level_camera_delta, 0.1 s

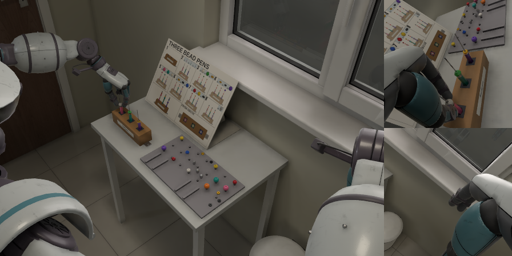R 345 648 507, -1 100 -1, 64 1 77, 119, tips 21 -14 152, 30 130 154, 6 130 155. L -293 996 1259, 4 100 -1, -97 4 24, 2, tips 22 -43 153, 24 -74 154, 9 -56 78. Base. Camera 1823, 0 67 74, 100 0 0

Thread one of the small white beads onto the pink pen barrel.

R500500500 L500500500500500500501t500501500i500499500m500500500 B500500500
